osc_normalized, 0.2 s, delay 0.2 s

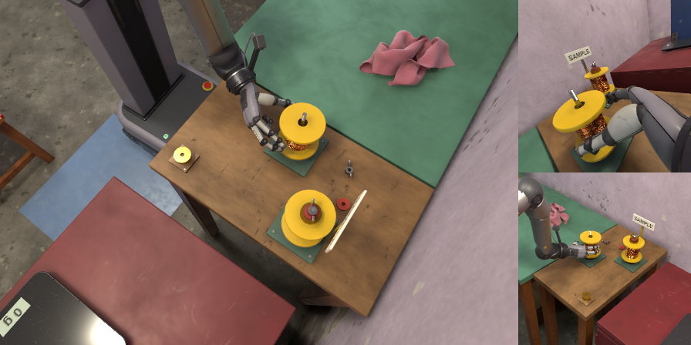R 597 -164 88, 90 25 -36, 26 -97 0, 81, tips 12 -11 103, 20 89 104, 5 89 105, -9 34 55. Base. Camera 727 -484 703, -19 31 -93, 84 54 1

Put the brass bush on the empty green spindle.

[-0.159, -0.138, -0.012, -0.011, 0.172, -0.104, -1.00, 0.000, 0.000, 0.000, 0.000, 0.000, 0.000, 0.000, 0.000, 0.000, 0.000, 0.000, 0.000, 0.000, 0.000, 0.000]
